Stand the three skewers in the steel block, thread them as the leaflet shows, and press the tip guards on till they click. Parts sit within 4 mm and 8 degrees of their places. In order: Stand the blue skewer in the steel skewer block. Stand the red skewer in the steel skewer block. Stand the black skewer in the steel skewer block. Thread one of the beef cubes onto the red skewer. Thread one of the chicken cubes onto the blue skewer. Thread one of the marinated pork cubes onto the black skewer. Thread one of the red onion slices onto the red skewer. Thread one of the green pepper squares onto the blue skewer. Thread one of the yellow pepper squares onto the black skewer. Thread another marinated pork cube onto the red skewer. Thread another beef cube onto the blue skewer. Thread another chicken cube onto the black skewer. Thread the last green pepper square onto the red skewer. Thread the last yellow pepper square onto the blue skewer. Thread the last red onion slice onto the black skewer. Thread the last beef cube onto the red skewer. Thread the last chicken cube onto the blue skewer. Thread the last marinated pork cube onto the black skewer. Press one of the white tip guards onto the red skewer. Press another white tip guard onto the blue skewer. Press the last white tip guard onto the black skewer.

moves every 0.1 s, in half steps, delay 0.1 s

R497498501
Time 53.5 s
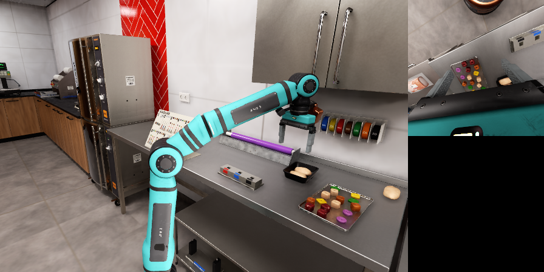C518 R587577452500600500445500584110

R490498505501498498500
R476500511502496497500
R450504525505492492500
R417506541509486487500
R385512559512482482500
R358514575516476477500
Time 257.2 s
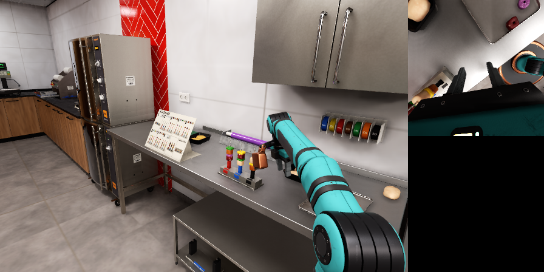C518 R592615470523597506525501403048

R653556388498552498500
R653560390500552498500
R656562392500552498500
R646562400500548498500
R631562410500544498500
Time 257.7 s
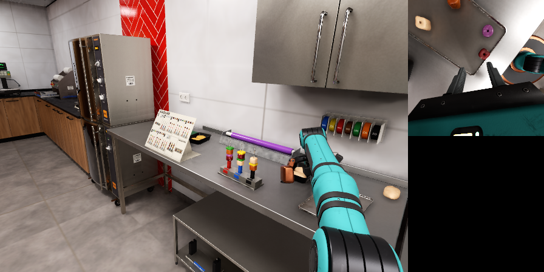C518 R623627447523597498489500401048

R601558432500534498500
R566554455499524498500
R536542475
hold
R507512495
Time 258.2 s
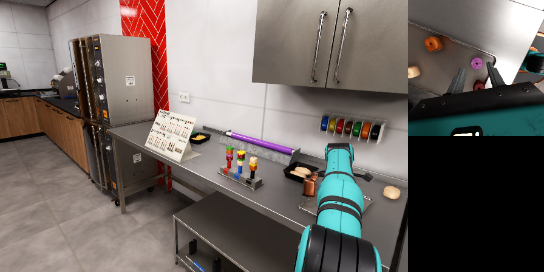C518 R639638437523597493471500404048

hold
hold
hold
hold
R497508499
R498520501
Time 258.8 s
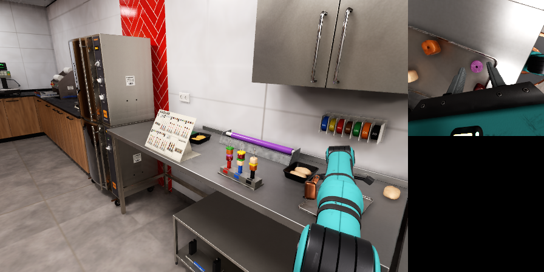C518 R640639436523597493470500405048

R498538501
R498552501
R500552500
R499544498
R499528498500500500500
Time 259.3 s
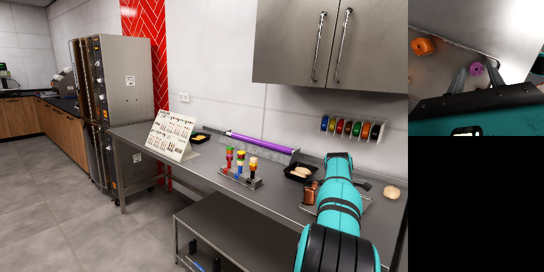C518 R639647437523597493470500405048

hold
hold
hold
R498498501500500500482
hold
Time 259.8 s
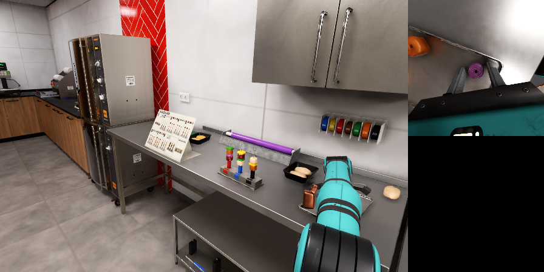C518 R639650437523597493470500405047

hold
R499498498
hold
R499498498500500500495
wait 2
R497484499
R494466502
R479438518500498500500
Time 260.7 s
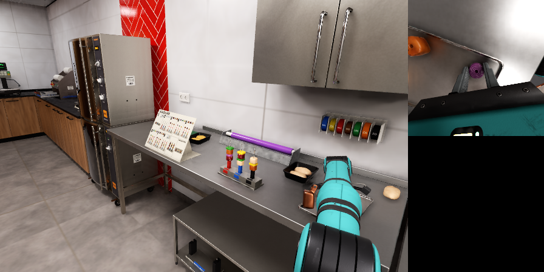C518 R639649437523597493470500405033

R458416535500496500500
R430406565500494500500
R405406589500490500500
R388410606500488500500
R378412615500482500500
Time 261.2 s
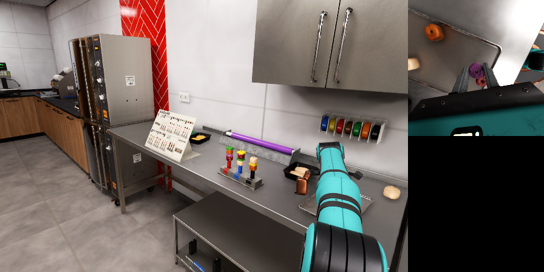C518 R630634446524597493473500404033

R374412618501478502500
R373414620501474502500
R371414622501466502500
R373414622501460502500
R371414622500450502500
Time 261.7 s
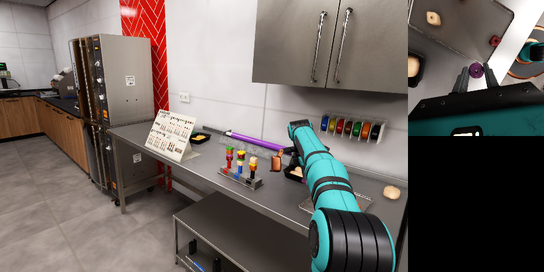C518 R607618469525597497489499401033

R373412622502442502500
R372412621502434502500
R372412621502428500500
R372414620500422500500
R376418617500418500500
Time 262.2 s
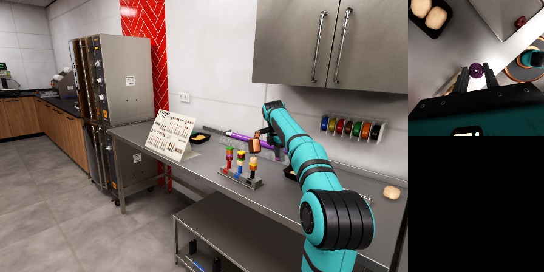C518 R583602492523597506527500404033

R392432603500424500500
R412448584502436501500
R438476557502454501500
R462500534502472501500
R480510516
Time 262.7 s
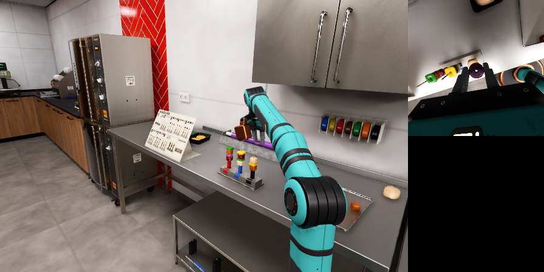C518 R566592509519597515564500424033

hold
hold
R498500499500498500500
R500498497
hold
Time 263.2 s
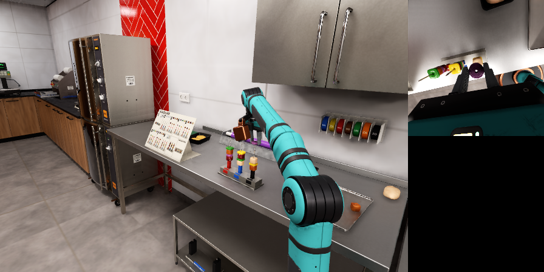C518 R564594511518597516568500426033

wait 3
R500500497
R500506497
R500514497
R500524497
R500542497
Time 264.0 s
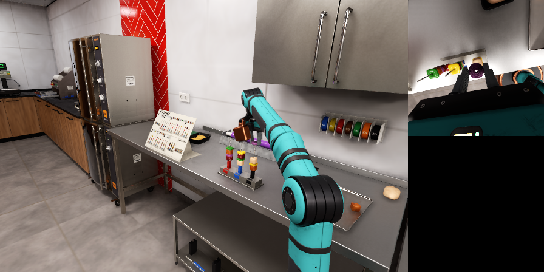C518 R564595511518597516568500427033

R498560496
R498574496
R498576496
R500564497
R501548496
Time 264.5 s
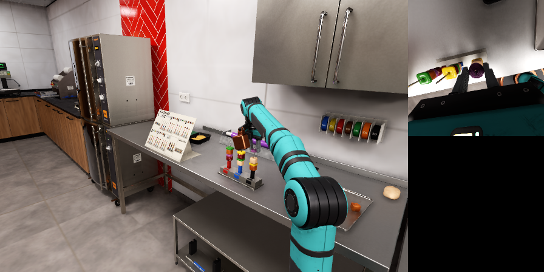C518 R564607511518597516568500427033

R501528496
hold
hold
hold
hold
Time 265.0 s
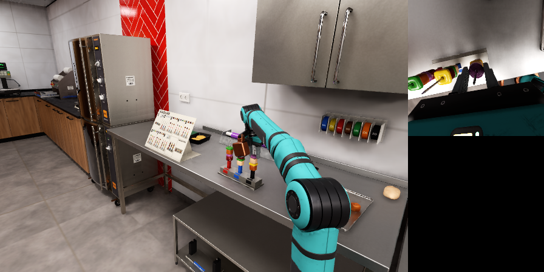C518 R564612510518597516568500427033

R500498497500500500513
hold
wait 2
R498496496
R490492490
R481484478
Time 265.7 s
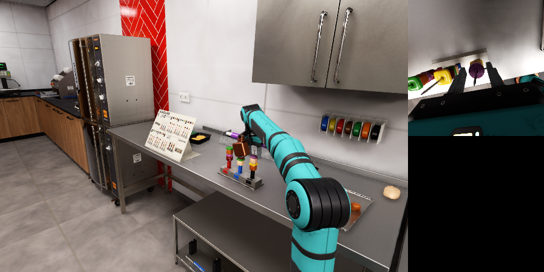C518 R564612511518597516568500427046

R474474455501500498500
R478466430504500498500
R506472406505502496500
R540484387505506496500
R577502377504510495500
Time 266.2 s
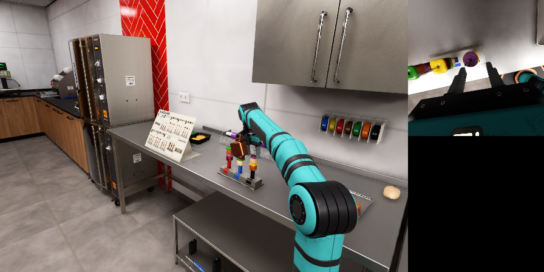C518 R562608501519597518568500426046

R600518370502512497500
R615530368502514497500
R622540367502514497500
R628546371503514495500
R628552375503514495500
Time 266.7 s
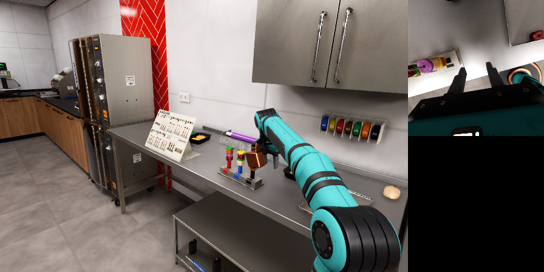C518 R581613477522596518562501421046

R632558381503512495500
R633562385503512495500
R634566389501510494500
R632570396501510494500
R619572408501508494500
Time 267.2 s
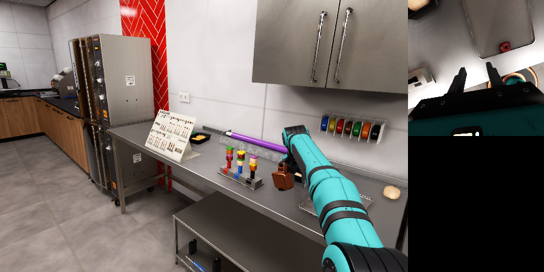C518 R606624456526595519556501417046

R600570424
R570562447502506496500
R541552469
R518534484
hold
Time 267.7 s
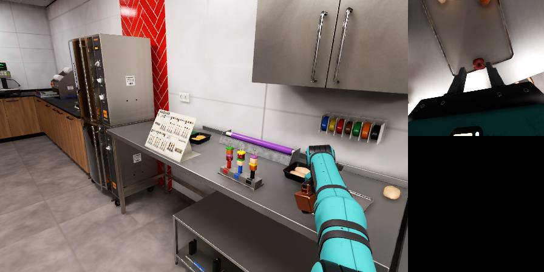C518 R621636445528594519553501415046

R502506496
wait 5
R498498499
R497498501
hold
hold
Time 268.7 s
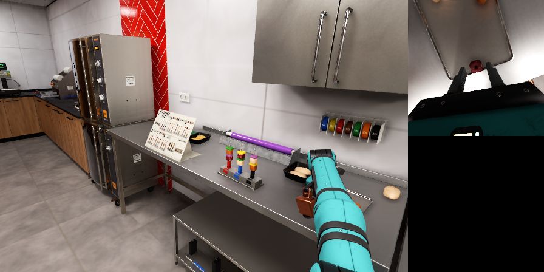C518 R622638444529594518553500415046

hold
hold
R498506499
R498516499
R497534501
R497546501
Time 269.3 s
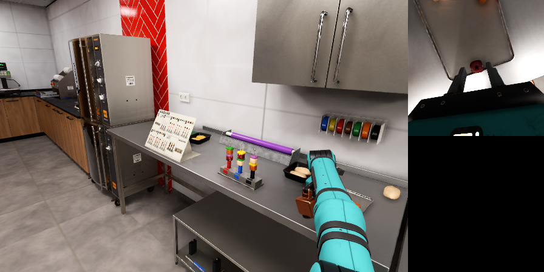C518 R622640444529594518553500415046

R496546500
R496538498
hold
R498510499
R498502499
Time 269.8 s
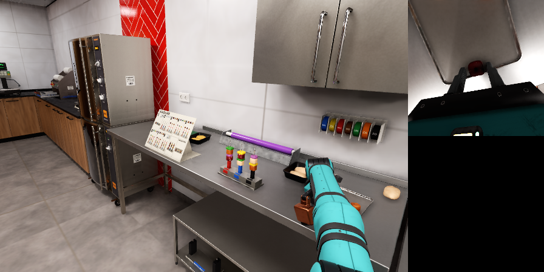C518 R622647444529594518552500415046

hold
R498498499500500500480
hold
hold
hold
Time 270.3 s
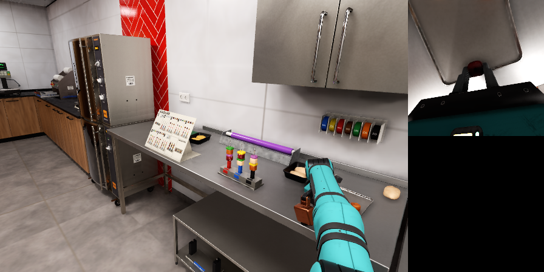C518 R622647444529594518553500415031

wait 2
R498484499500500500494
R495468502
R481438513500498500500
R463412530
R435396554500496500500
R410390574500494500500
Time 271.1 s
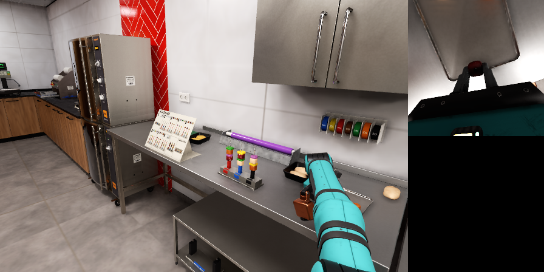C518 R619639447529594518553500415030

R392390590500492500500
R383392598500492500500
R379392602500492500500
R377394603500492500500
R378394603502492501500
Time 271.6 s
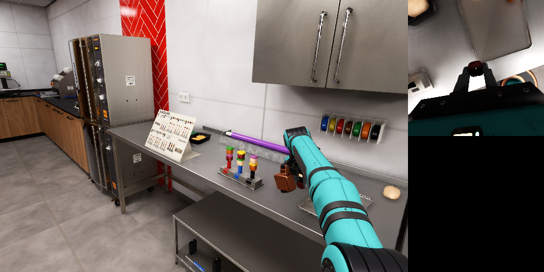C518 R600618464529594519557499417030

R376396603502490501500
R376396605502490501500
R375400608502490501500
R377406613500490500500
R378416619500492500500
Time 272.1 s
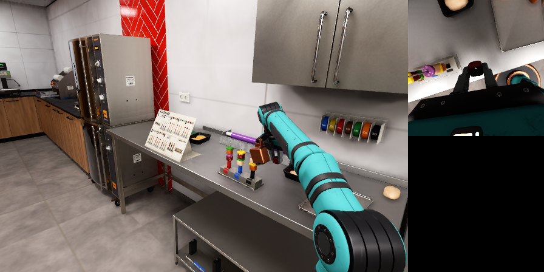C518 R577599483527594521561500421030

R382430628500492500500
R383444638502492501500
R389462645502492501500
R392476652
R397488655500494500500
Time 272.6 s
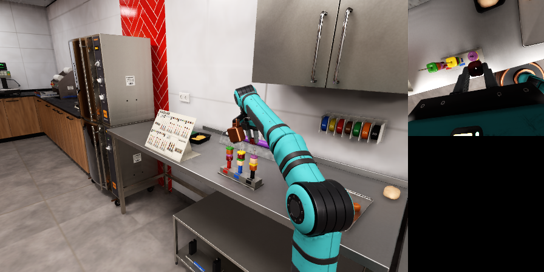C518 R555588508526594522565500424030

R402498656501494498500
R414504639
R427512617503496499500
R451520580
R469526549502498501500
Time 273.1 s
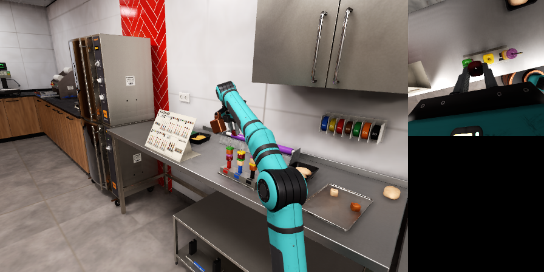C518 R540587533526594522567499426030

R485522521
R494512508
hold
hold
hold
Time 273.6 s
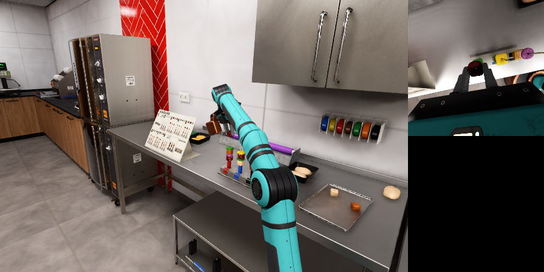C518 R536591539525594523568500426030

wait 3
R501496496
hold
hold
R499502494
R499510494
R499522494
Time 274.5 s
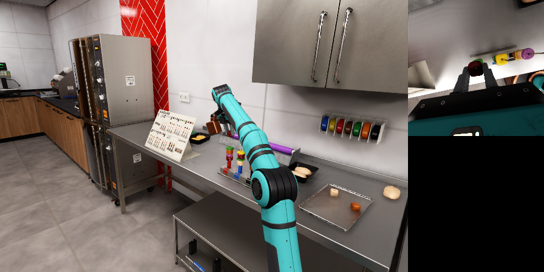C518 R536592539525594523568500426030

R499536494
R499556494500498500500
R498572496
R498572496
R500560497
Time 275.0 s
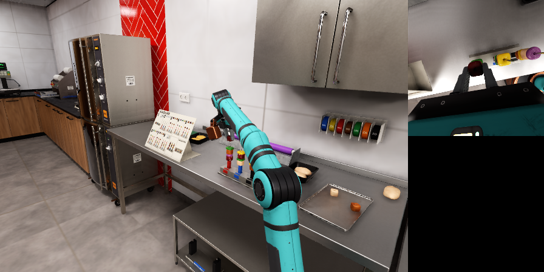C518 R536599539525594523568500427030

R501536496
R501516496
hold
hold
hold
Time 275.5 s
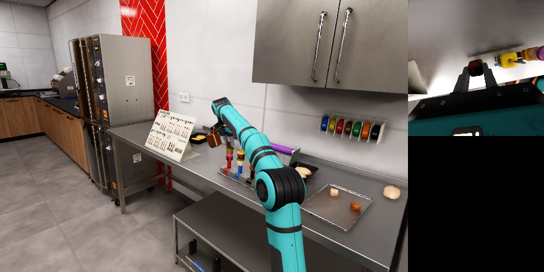C518 R536607539525594523568500427030

hold
R498498496500500500516
hold
hold
R500496497
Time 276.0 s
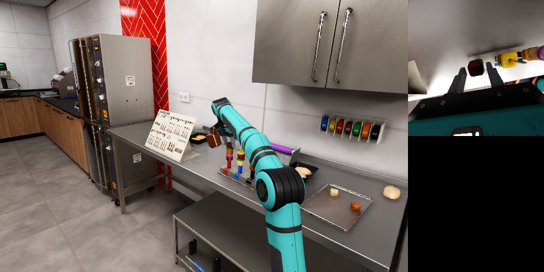C518 R536607539525594523568500427046

R498496496
R491490489
R482484477
R473476452
R474472426500502500500
R500476400500504500500
R537482382500506500500
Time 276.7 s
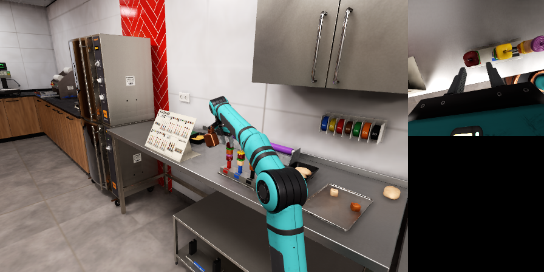C518 R533605532525594523568500427046

R577490371500508500500
R606496366500510500500
R622500365500514500500
R631506368500516500500
R641512376500522500500
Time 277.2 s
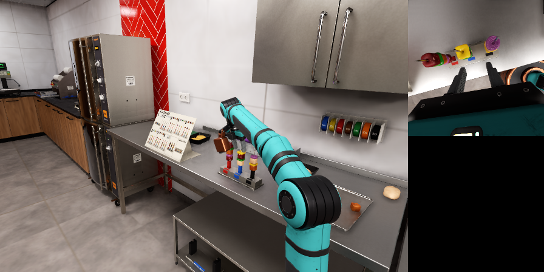C518 R551604507527594522563500422046

R649516387500526500500
R658522399500534500500
R664528414498538499500
R670536430498544499500
R676542445498550499500
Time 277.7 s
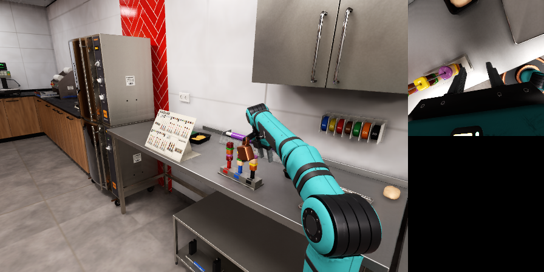C518 R580608489530594516546500411046

R677548461500554500500
R680552474501558498500
R679556485500560498500
R679558492498562498500
R679560496498564498500
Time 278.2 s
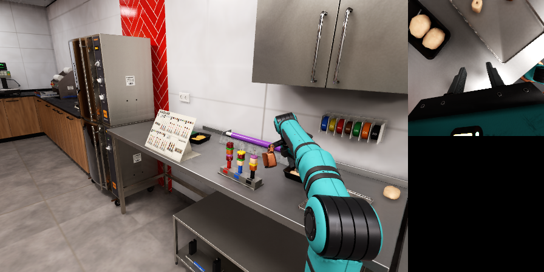C518 R609617484533594506515500401046

R678560498500564498500
R679560500500564498500
R673560500500562498500
R655558499499556498500
R632558499499548498500
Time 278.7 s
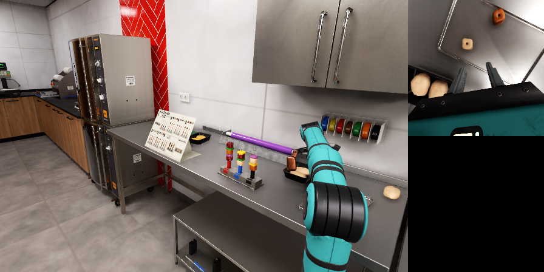C518 R645630484532594490472500404046

R591554498501534497500
R555548498
R525534499
hold
hold
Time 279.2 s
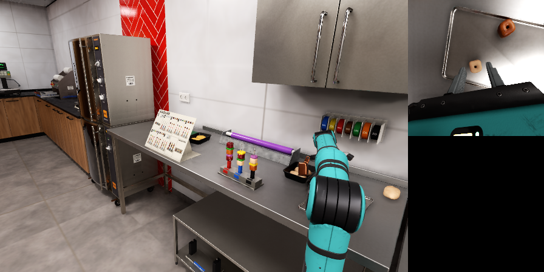C518 R657639484531594486458500409046

hold
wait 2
R500506500
R500516500500498500500
R500532500
R500544500500496500500
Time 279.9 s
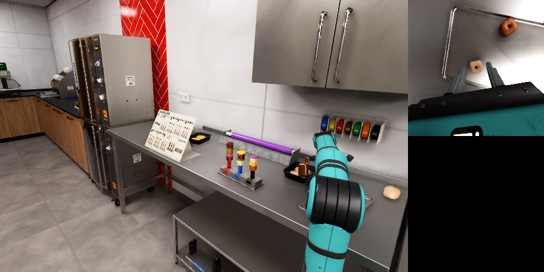C518 R657640484531594486458500409046

R499544498
R499536498
R499522498
hold
hold
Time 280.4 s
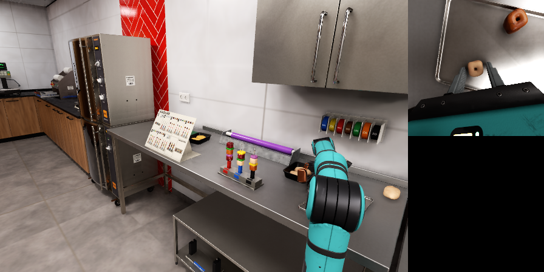C518 R657648485532594486459500409046

hold
R498498497500500500480
hold
hold
hold
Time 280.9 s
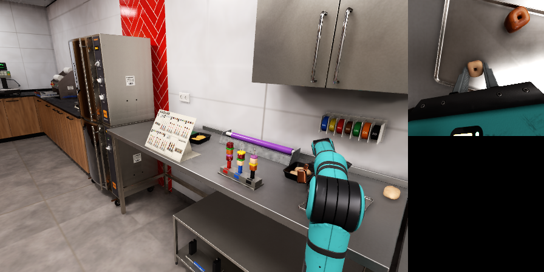C518 R657648485532594486459500409030

hold
R501496497500500500494
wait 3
R499484498
R494468499500498500500
R478438502500492500500
R453414508500484500500
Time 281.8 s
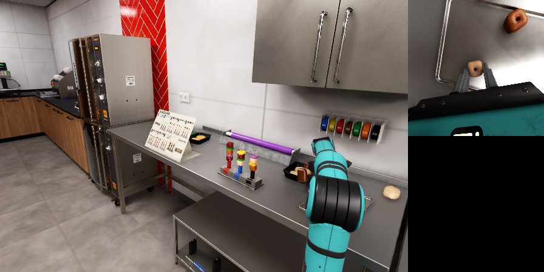C518 R656645485532594486460500408030

R418398515500474500500
R386392523500464500500
R362394527500456500500
R350396530501452502500
R347398533501450502500
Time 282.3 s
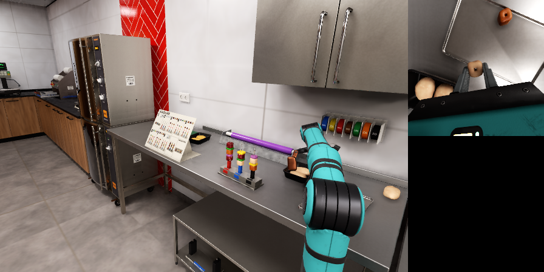C518 R637626489534594493482500402030

R345398536501450502500
R343402540501448502500
R342404544500448500500
R339408549500446500500
R339410554500446500500
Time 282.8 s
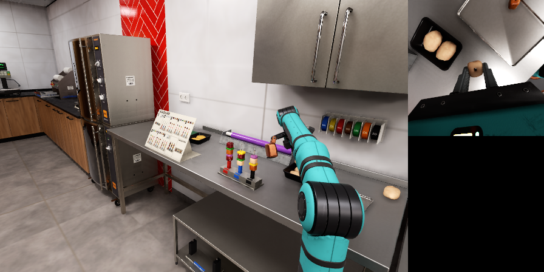C518 R611610496534594503511500401030

R338414559500446502500
R339418564502444502500
R338422569502444502500
R339426573502444500500
R339436577500446500500
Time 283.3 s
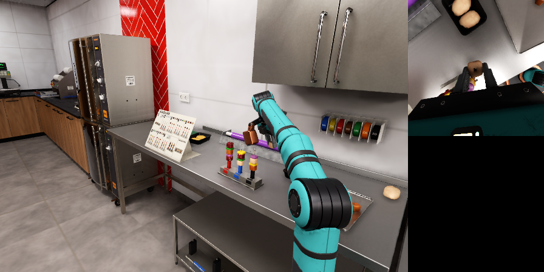C518 R581594508531594515545500411030

R342448579500452500500
R358474574500464500500
R379500564502476501500
R415522544
R449532527
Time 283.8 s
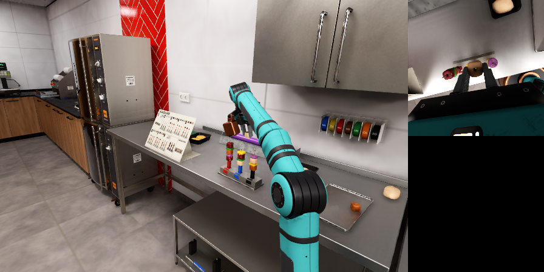C518 R553588523526594523567499425030

R474526509
hold
hold
hold
hold
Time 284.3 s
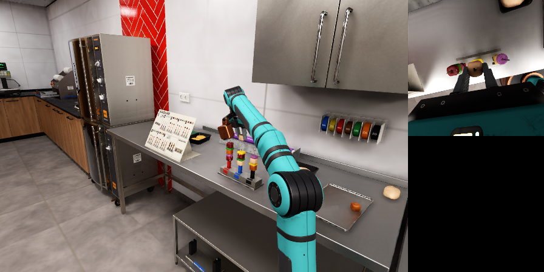C518 R550592524525594523567500426030

R499502497
R499510497
R499522497
R498536496
R498558496
R498574496
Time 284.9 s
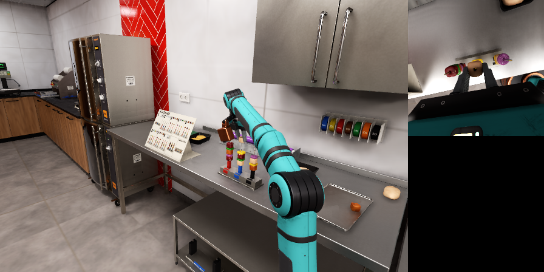C518 R550597524526594523567500426030

R499574497
R501560496
R501536496
hold
hold
